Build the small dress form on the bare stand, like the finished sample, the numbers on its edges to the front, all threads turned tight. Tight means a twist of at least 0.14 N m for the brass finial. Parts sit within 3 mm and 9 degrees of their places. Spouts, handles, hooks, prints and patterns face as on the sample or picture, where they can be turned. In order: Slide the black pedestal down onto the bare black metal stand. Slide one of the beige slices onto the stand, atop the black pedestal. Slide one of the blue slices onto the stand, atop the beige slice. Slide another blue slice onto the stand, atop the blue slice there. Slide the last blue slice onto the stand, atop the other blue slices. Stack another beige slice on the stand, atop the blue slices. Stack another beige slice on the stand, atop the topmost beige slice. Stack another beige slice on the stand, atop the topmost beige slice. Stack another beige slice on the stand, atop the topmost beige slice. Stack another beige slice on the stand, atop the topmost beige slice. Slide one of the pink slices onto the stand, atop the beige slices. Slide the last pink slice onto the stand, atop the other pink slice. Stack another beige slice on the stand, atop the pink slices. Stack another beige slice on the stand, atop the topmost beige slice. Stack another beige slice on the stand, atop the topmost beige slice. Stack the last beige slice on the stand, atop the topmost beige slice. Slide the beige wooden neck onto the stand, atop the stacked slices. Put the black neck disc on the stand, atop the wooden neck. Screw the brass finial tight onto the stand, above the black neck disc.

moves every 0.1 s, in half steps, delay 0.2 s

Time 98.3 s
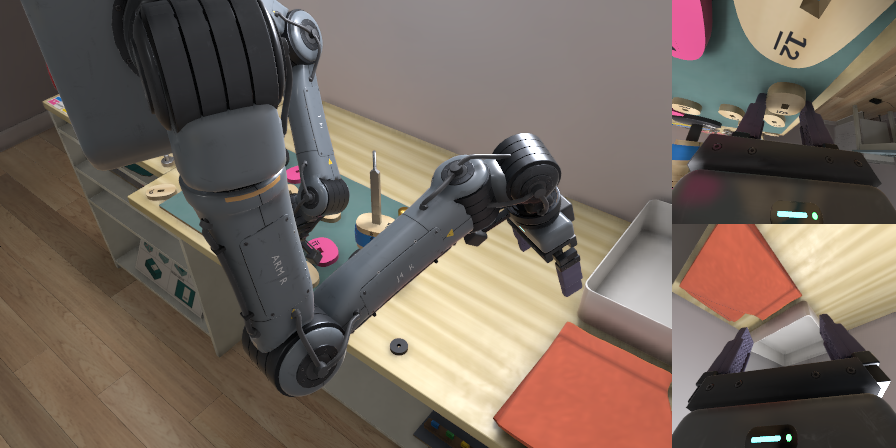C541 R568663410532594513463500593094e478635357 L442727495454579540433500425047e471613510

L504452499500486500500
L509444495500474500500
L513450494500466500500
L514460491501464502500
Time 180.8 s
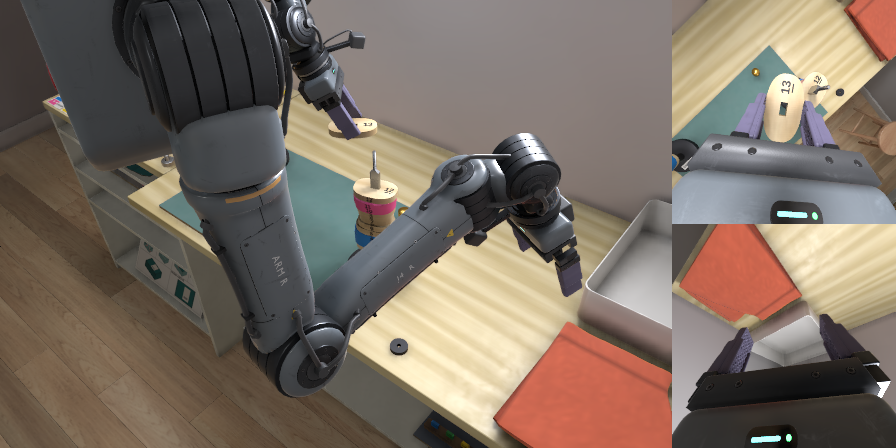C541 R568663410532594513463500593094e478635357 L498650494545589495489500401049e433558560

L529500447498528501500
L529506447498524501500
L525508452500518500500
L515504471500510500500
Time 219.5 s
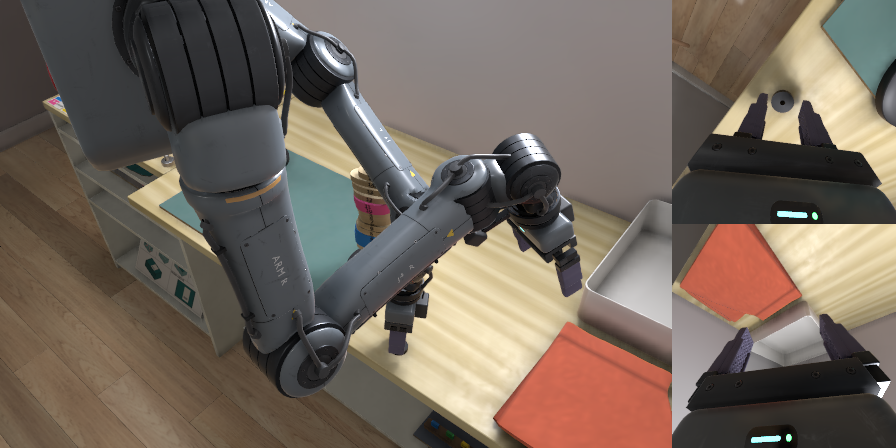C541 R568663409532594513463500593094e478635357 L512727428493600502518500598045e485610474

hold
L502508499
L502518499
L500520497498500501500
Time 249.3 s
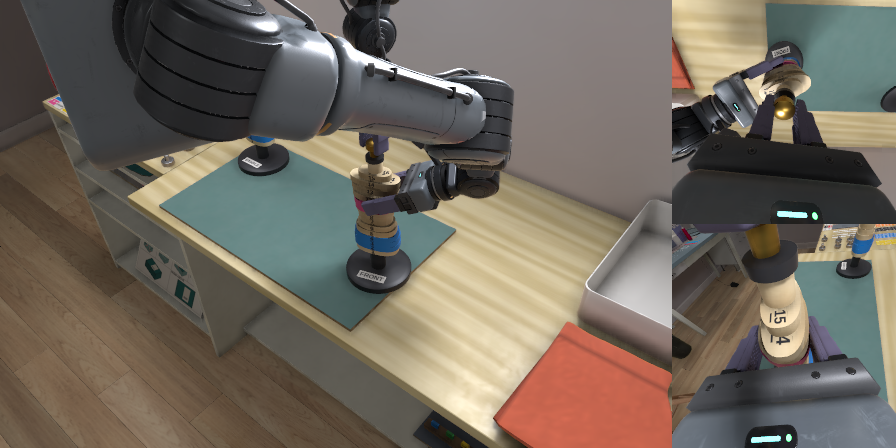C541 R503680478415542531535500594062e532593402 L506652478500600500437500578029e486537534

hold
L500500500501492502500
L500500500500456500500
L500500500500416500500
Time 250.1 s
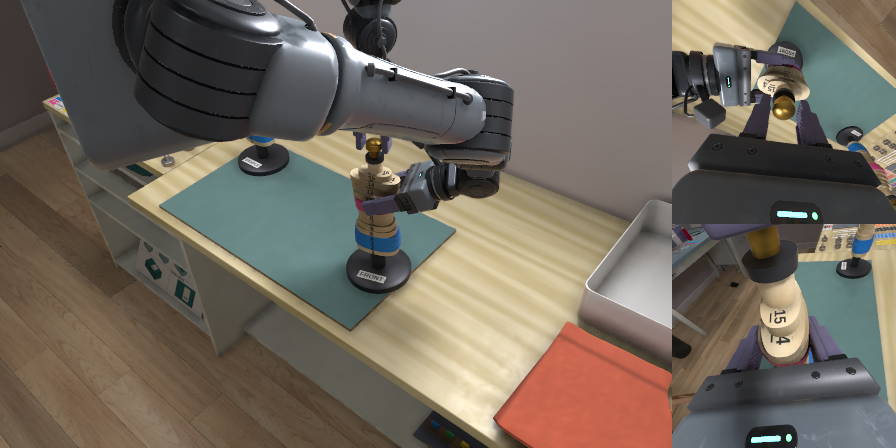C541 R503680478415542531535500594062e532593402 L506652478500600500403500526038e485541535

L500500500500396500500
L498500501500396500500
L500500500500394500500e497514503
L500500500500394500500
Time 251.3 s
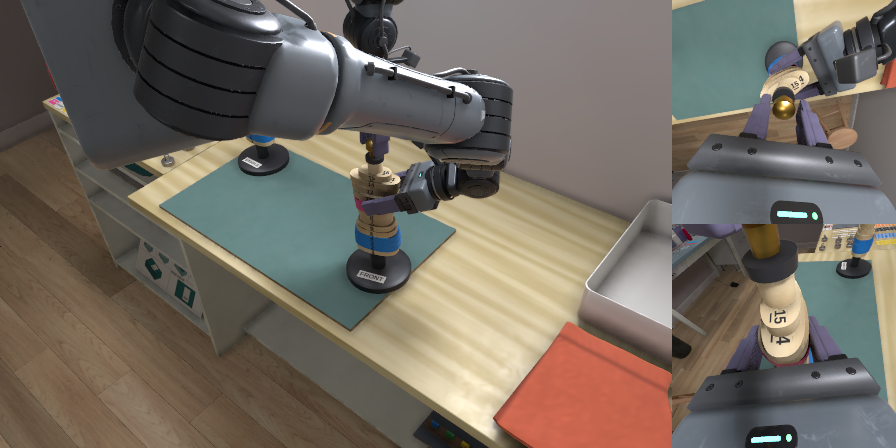C541 R503680478415542531535500594062e532593402 L506652478500600500545500411038e481552540

L500500500500394500500e506486495
L500500500501394502500
L501500502500396500500
L498500501500396500500e495508504
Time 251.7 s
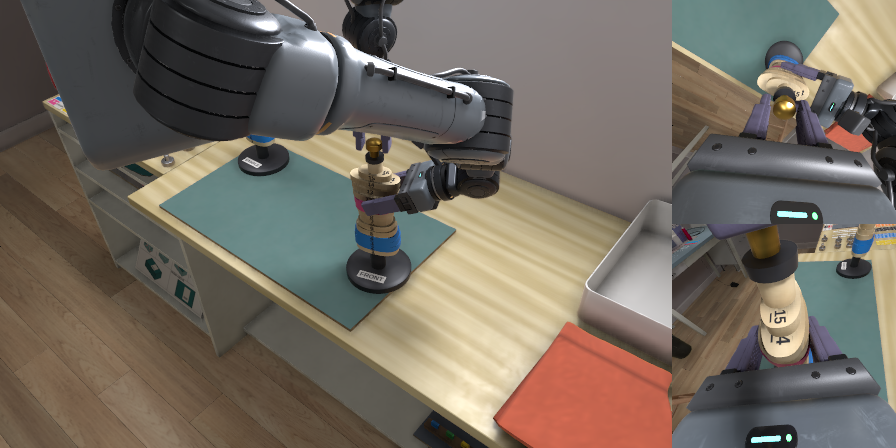C541 R503680478415542531535500594062e532593402 L506652478500600500598500480038e481553540

L500500500500394500500e506486495
L502500499500394500500
L500500500500394500500e497508503
L498500501500398500500
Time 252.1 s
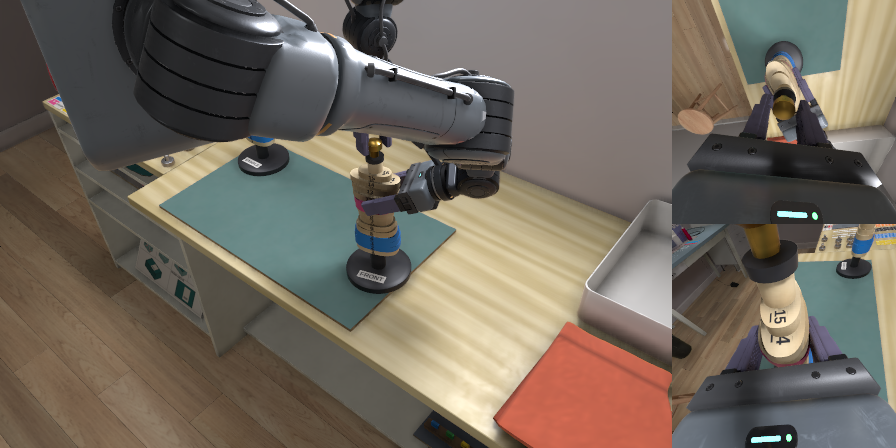C541 R503680478415542531534500594062e532593402 L506652478500600500583500556038e481553540

L500500500500416500500
L500500500500438500500e503494497
L500500500500468500500
L500500500500490500500
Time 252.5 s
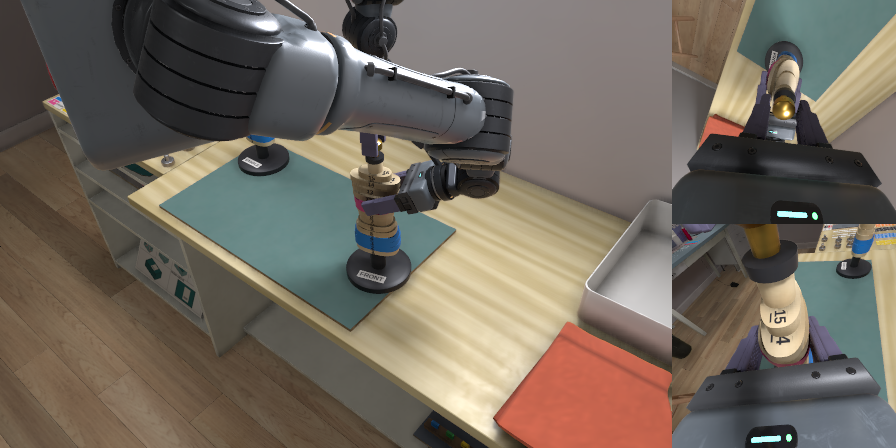C541 R503680478415542531535500594062e532593402 L506652479500600500533500594038e480555541

hold
L500500500500500500462
hold
hold
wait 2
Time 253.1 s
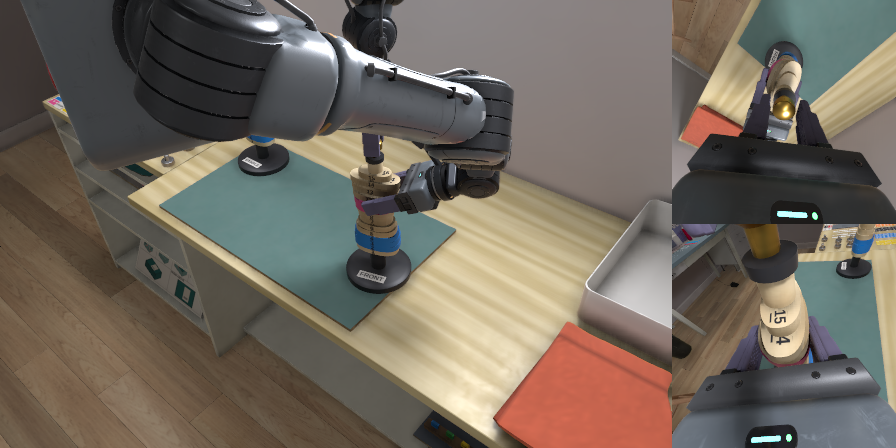C541 R503680478415542531535500594062e532593402 L506652478500600500519500598038e480554540

hold
L500500500500508500500
L500500500500544500500
L500500500500584500500e505486496
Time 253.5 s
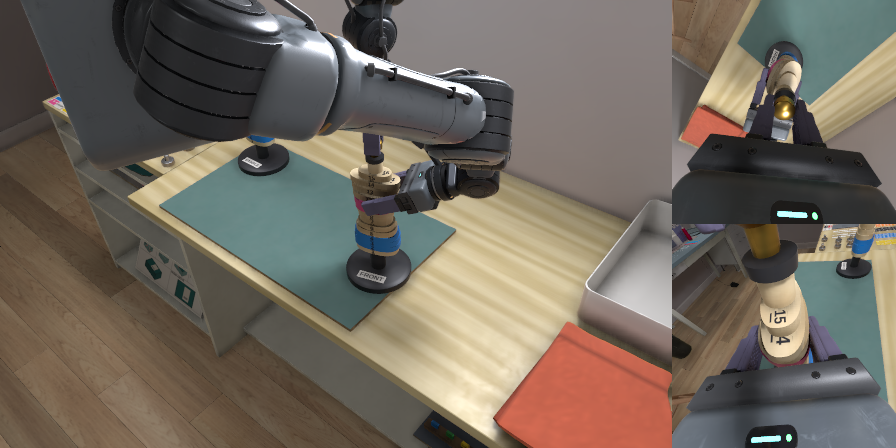C541 R503680478415542531535500594062e532593402 L506652478500600500520500598029e480554540

L500500500500602500500
L500500500500606500500
L500500500500608500500e508480494
L500500500500606500500
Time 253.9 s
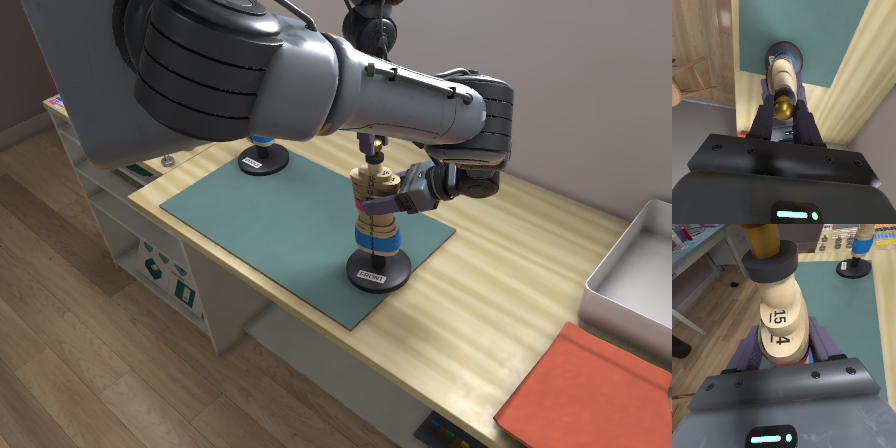C541 R503680478415542531534500594062e532593402 L506652479500600500573500568029e481552540

L500500500500606500500
L500500500500606500500
L500500500500606500500e508482491
L500500500500606500500
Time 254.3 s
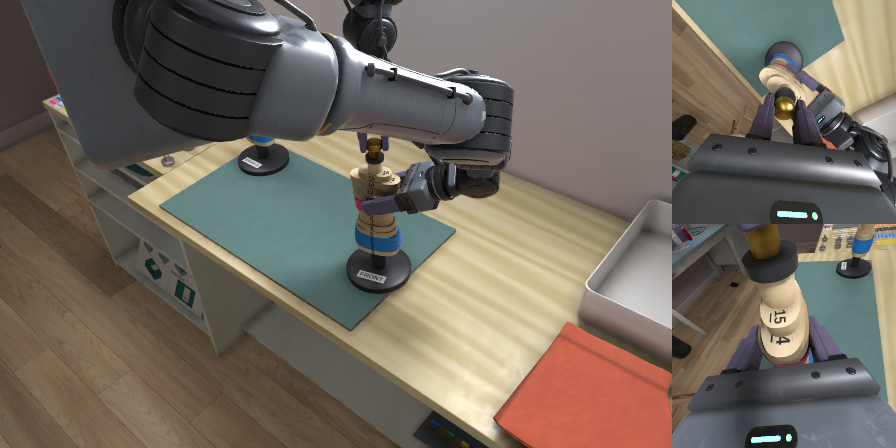C541 R503680478415542531535500594062e532593402 L506652479500600500600500494029e482548539

L500500500500606500500
L500500500500606500500e508476491
L500500500500606500500
L500500500500606500500
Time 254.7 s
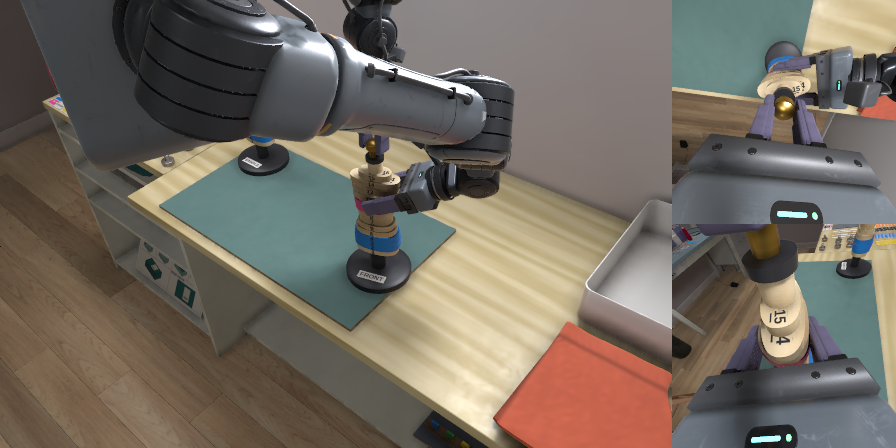C541 R503680478415542531535500594062e532593402 L506652479500600500565500424029e483545537

L500500500500606500500
L500500500500606500500
L500500500500606500500e500500500
L498500501500606500500
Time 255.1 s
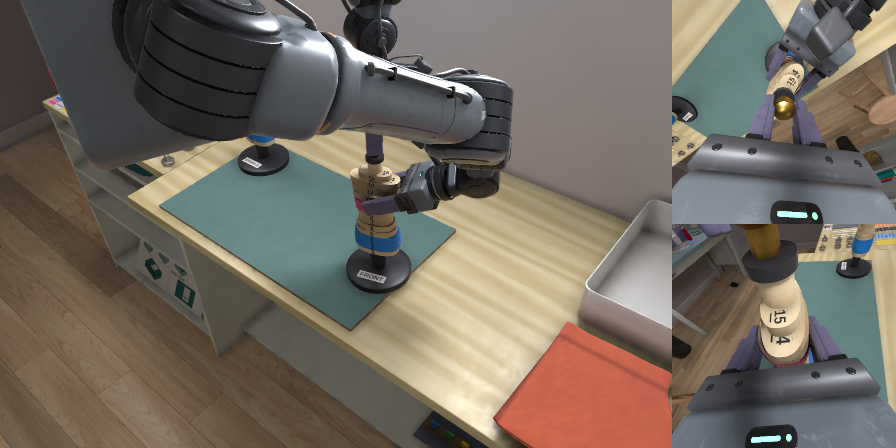C541 R503680478415542531534500594062e532593402 L506652478500600500490500400029e485540535

L498500501500606500500
L498500501500608500500e500500500
L500500500500608500500
L500500500500606500500
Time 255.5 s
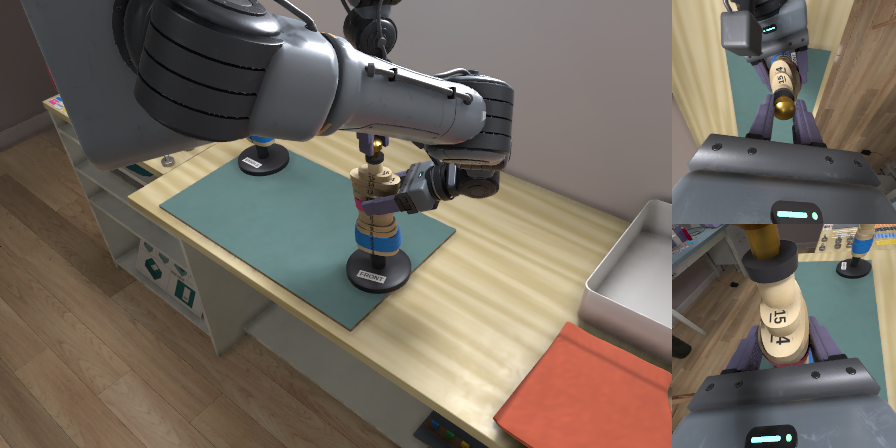C541 R503680478415542531535500594062e532593402 L506652478500600500428500430029e486539535

L500500500500606500500e497502505
L498500501500606500500e495512507
L500500500500606500500
L500500500500600500500
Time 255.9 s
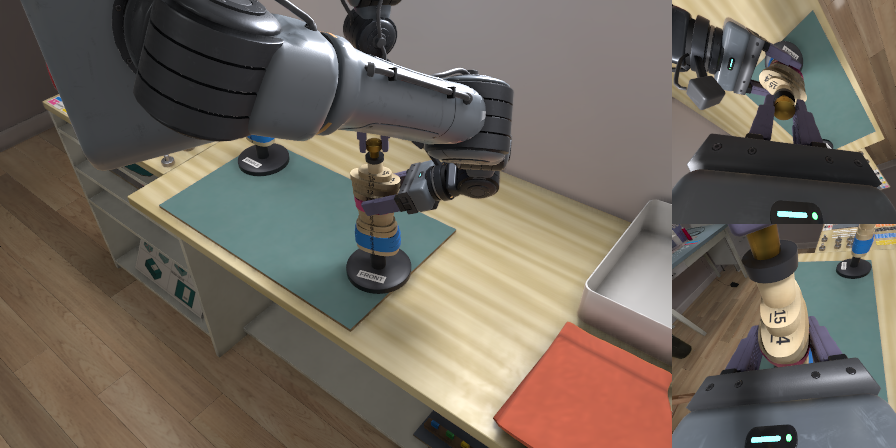C541 R503680478415542531535500594062e532593402 L506652478500600500401500514029e486539535

L500500500500576500500
L500500500500550500500
L500500500500528500500
L500500500500514500500
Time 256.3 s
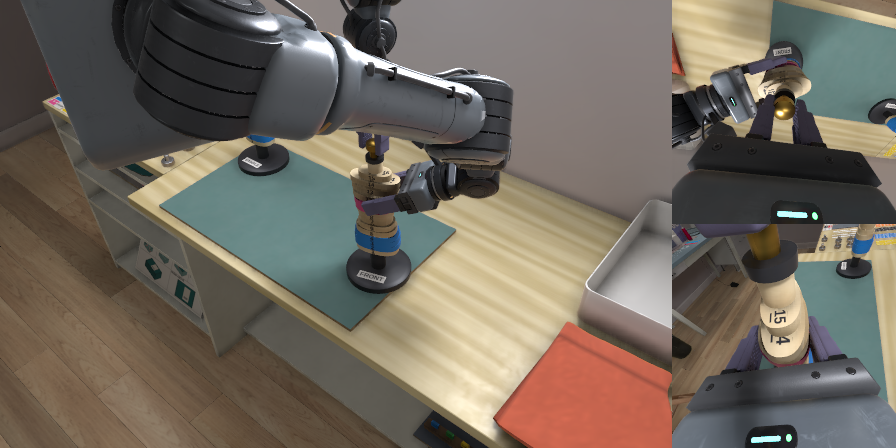C541 R503680478415542531534500594062e532593402 L506652478500600500430500571029e486538534

hold
hold
L500500500500500500510
L500500500500500500509
hold
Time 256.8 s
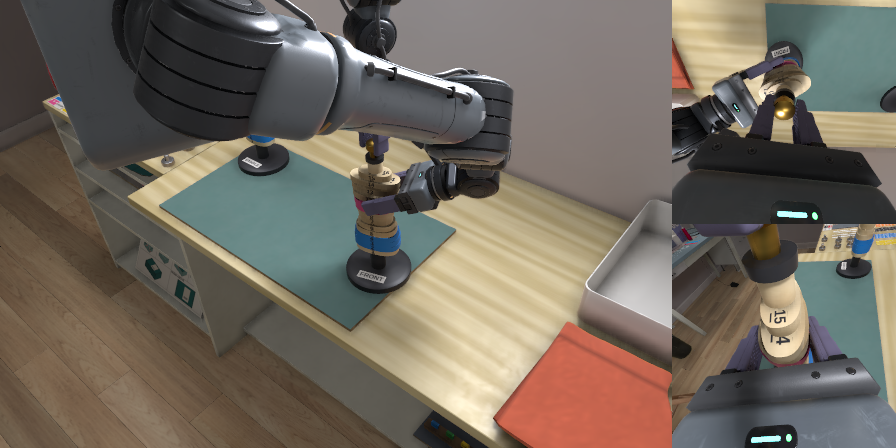C541 R503680478415542531535500594062e532593402 L506652478500600500437500578029e486537534

hold
hold
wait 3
L500500500500456500500
L500500500500410500500
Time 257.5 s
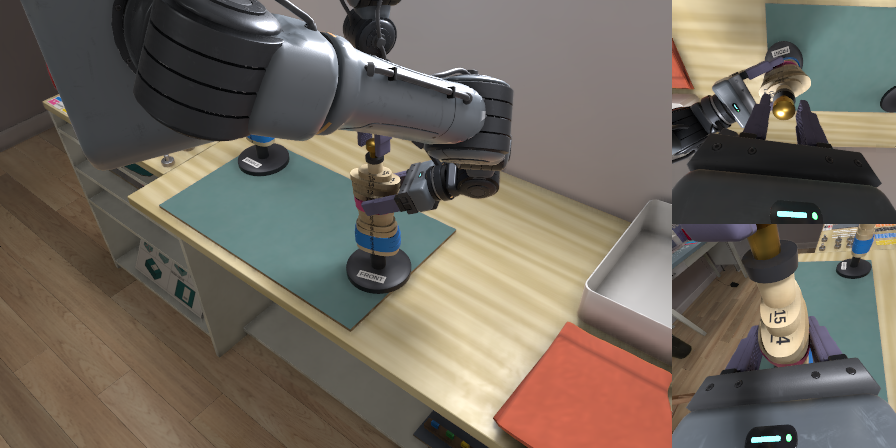C541 R503680478415542531535500594062e532593402 L506652478500600500437500578038e486537534

L500500503500394500500e494518508
L500500500500394500500
L500500500500394500500
L500500500500394500500
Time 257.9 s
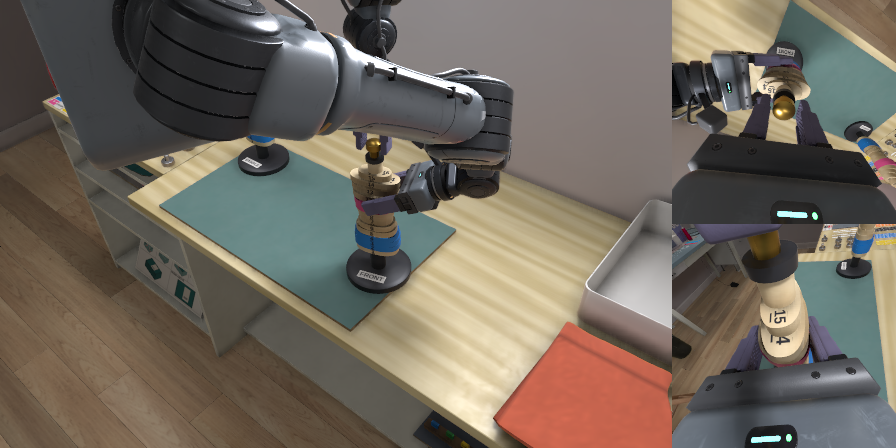C541 R503680478415542531535500594062e532593402 L506652478500600500406500535038e485540535

L500500500500394500500e495512507
L500500500500394500500
L500500500500394500500
L500500500500394500500
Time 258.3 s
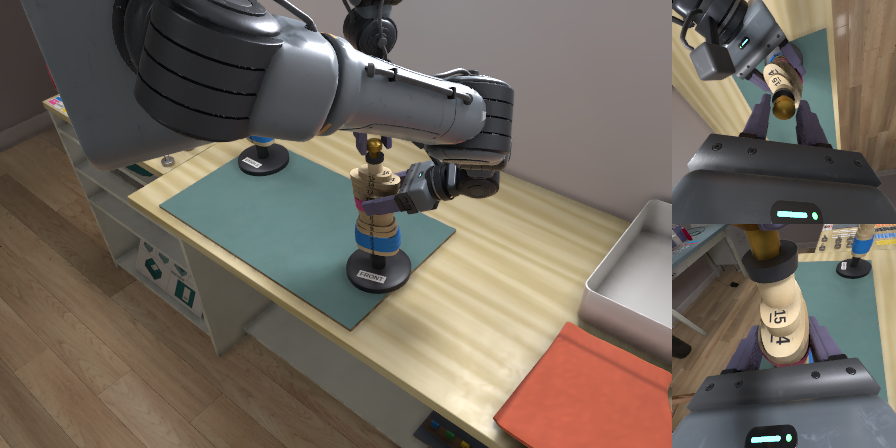C541 R503680478415542531535500594062e532593402 L506652479500600500410500457038e484544537

L500500500500394500500
L500500500500394500500e497514503
L500500500500392500500
L500500500501394502500
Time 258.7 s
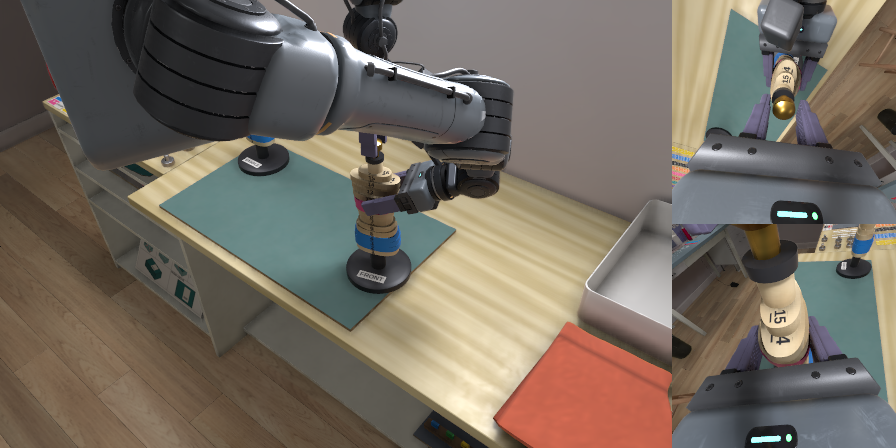C541 R503680478415542531535500594062e532593402 L506652478500600500468500405038e482549539

L500500500501394502500
L500500500502394499500e497514503
L500500500502394499500
L500500500500398500500
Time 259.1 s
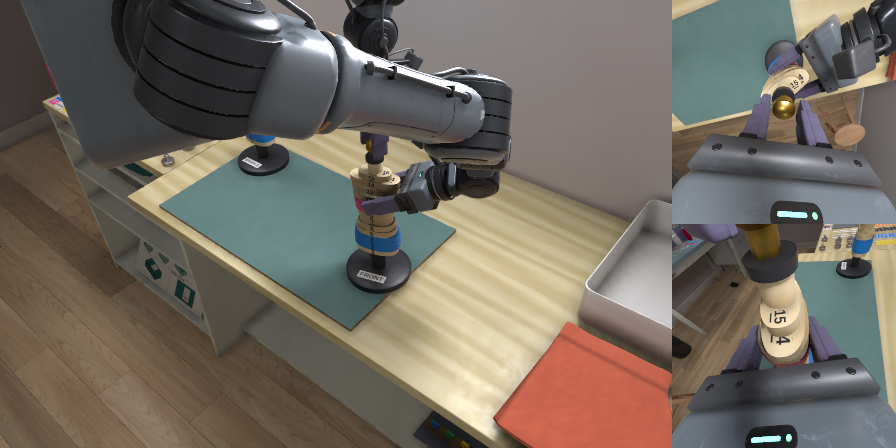C541 R503680478415542531535500594062e532593403 L506652478499600500547500412038e481552540

L501500502500416500500e500500500
L500500500500438500500e508482494
L500500500500466500500
hold
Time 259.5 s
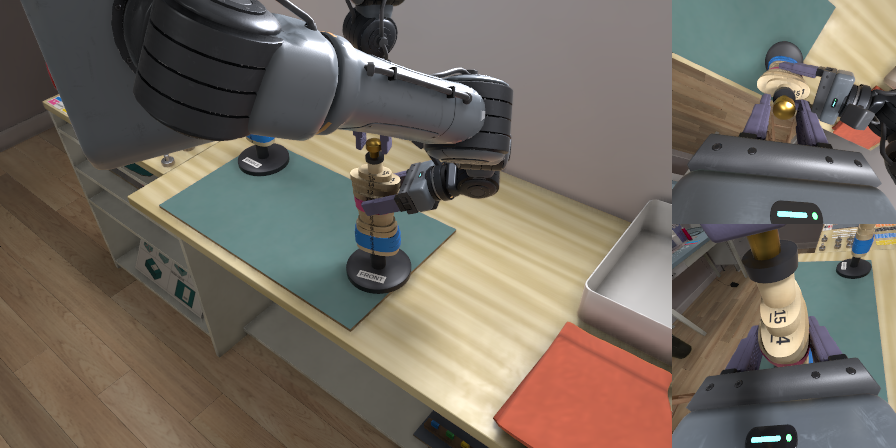C541 R503680478415542531535500594062e532593402 L506652479500600500594500466038e480554540

hold
L500500500500500500462
hold
hold
hold
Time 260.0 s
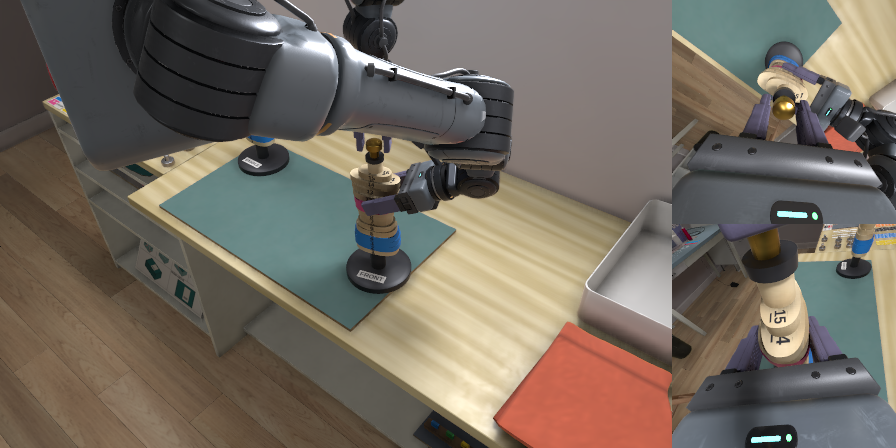C541 R503680478415542531535500594062e532593402 L506652479500600500598500481038e481553540

hold
hold
L500500500500508500500
L500500500500546500500e505484496
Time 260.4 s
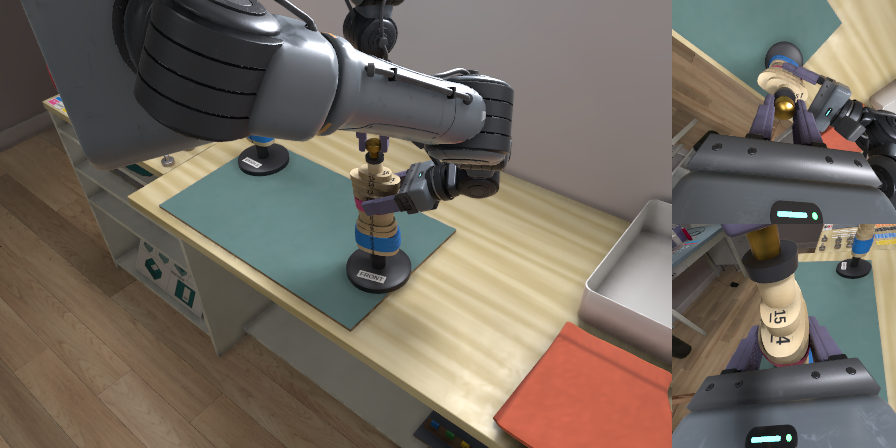C541 R503680478415542531535500594062e532593402 L506652479500600500598500481029e481553540

L500500500500586500500
L500500500500604500500
L500500500500606500500
L500500500500606500500e506480495
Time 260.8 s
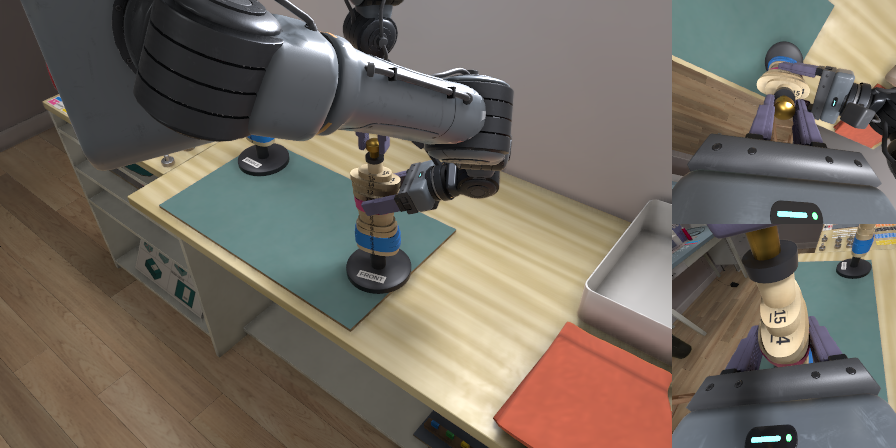C541 R503680478415542531534500594062e532593402 L506652479500600500586500449029e482550539

L500500500500608500500
L500500500500608500500
L500500500500606500500
L498500501500608500500e506478492
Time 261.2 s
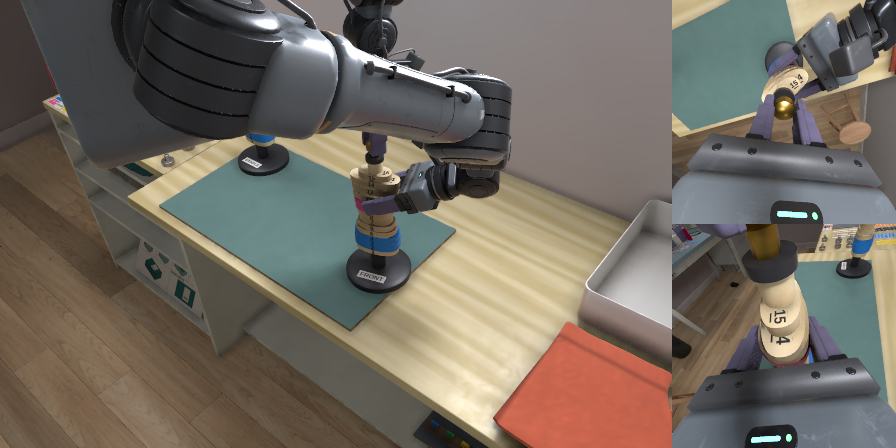C541 R503680478415542531534500594062e532593403 L506652479500600500523500403029e483547538

L498500501500608500500
L498500501500608500500
L498500501500608500500
L498500501501608502500e510478487
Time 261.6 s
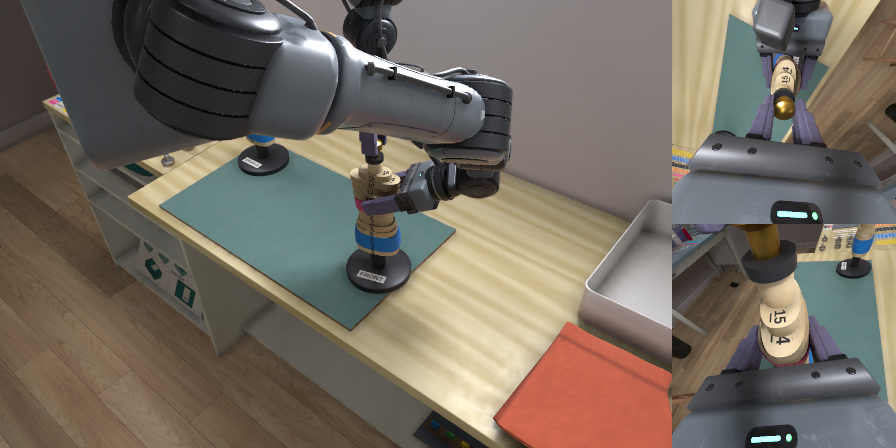C541 R503680478415542531534500594062e532593402 L506652478500600500445500417029e484543536

L500500500500608500500e507490489
L500500497500612500500e500506500
L500500500500610500500
L500500500498610501500
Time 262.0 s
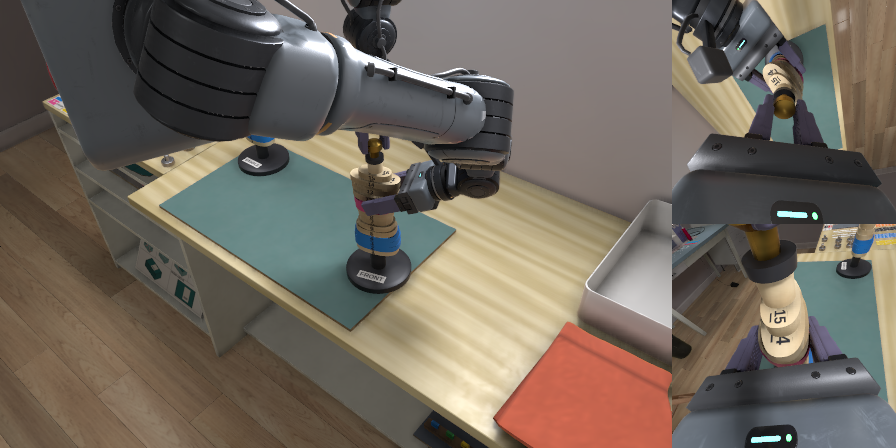C541 R503680478415542531534500594062e532593402 L506652479500600500402500481029e485540535

L500500500498606501500
L500500500500582500500e507484489
L499500498500554500500
L500500500500530500500
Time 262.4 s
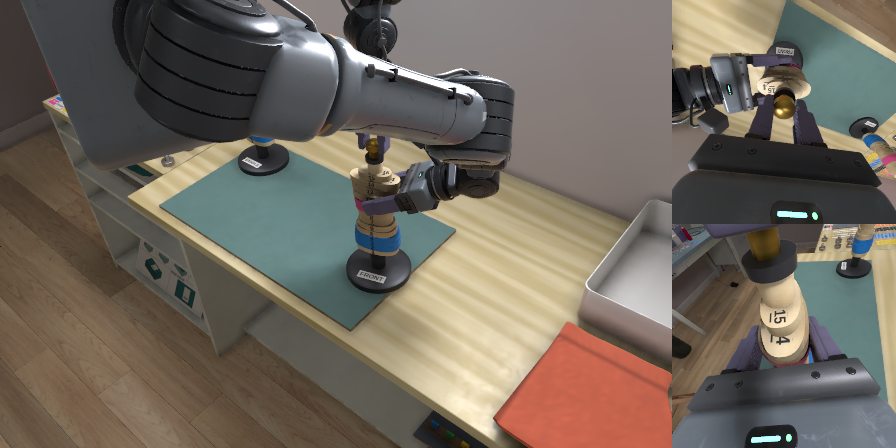C541 R503680478415542531535500594062e532593402 L506652479500600500418500557030e486538534

L499500498500516500500
L499500498500510500500
hold
hold
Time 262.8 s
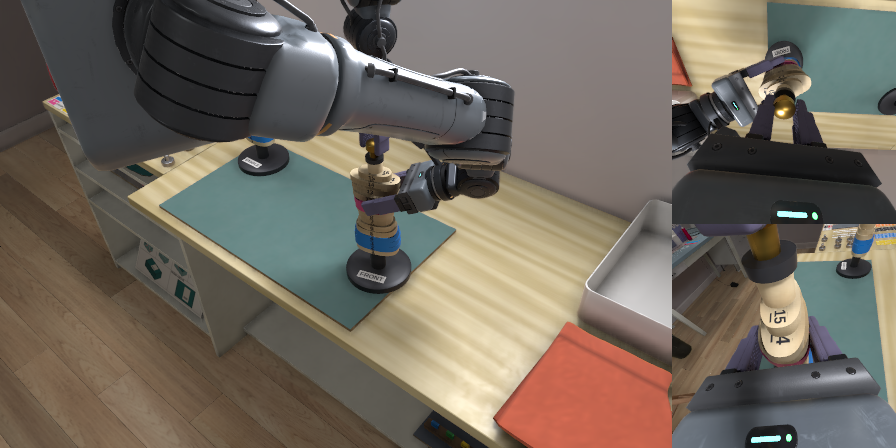C541 R503680478415542531534500594062e532593402 L506652479500600500435500576029e486537533

L500500500500502500510
L500500500500502500509
hold
hold
hold
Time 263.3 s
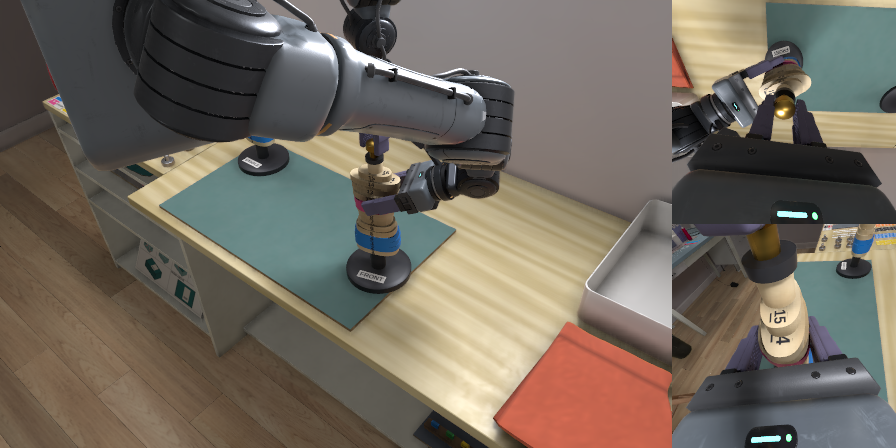C541 R503680478415542531535500594062e532593402 L506652479500600500437500577032e486537533

hold
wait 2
R498502501500504500500 L500484500500500500506
R498502501500508500500 L500462500
R498502501500508500500 L500434500
